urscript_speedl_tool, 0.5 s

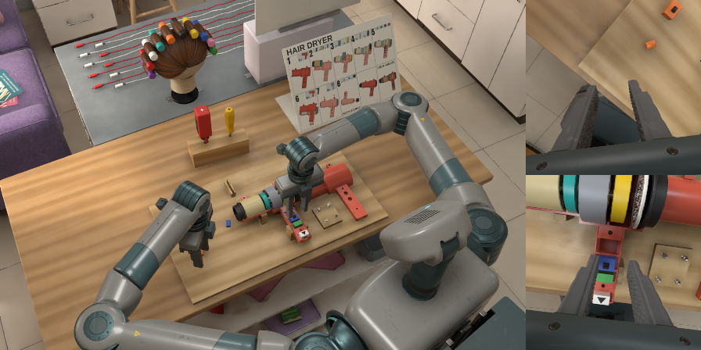R 102 1402 909, 0 100 -1, 90 0 44, 38. L -159 1341 726, 0 100 -1, 23 1 97, 41. Base. Camera 1502, 0 80 59, 100 0 0

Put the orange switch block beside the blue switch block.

speedl(in_tool([0.116, 0.187, -0.056, 0.00, 0.01, 0.10]), a=5) # right
rq_move(179) # right
speedl(in_tool([0.074, 0.111, 0.038, 0.00, 0.00, -0.66]), a=5) # left
rq_move(173) # left
set_base([0.000, 0.000, 0.000])
